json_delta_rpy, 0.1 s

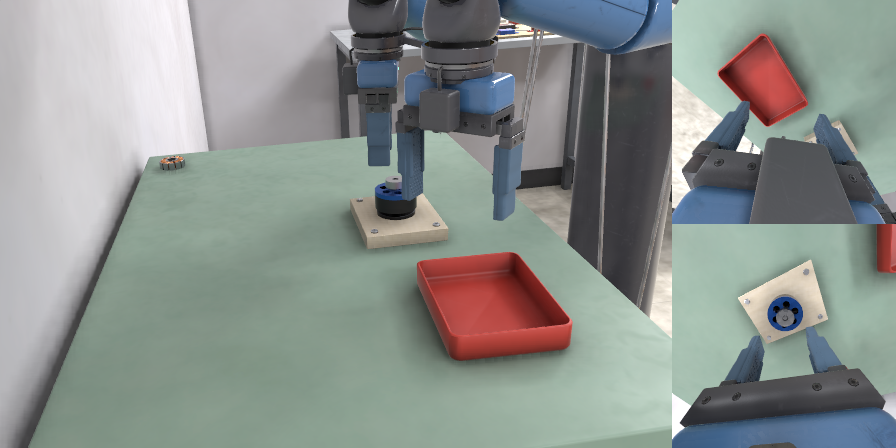R 392 -182 110, 0 -1 -100, 84 54 0, 60. L 533 11 129, 0 0 -100, 0 -100 0, 94. Base. Camera 1083 309 376, -70 -59 -40, -62 78 -6

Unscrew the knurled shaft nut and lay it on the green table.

{"right": {"position": {"x": -1.5, "y": 5.3, "z": -4.6}, "rotation": {"roll": 0.3, "pitch": 0.3, "yaw": -2.4}}}
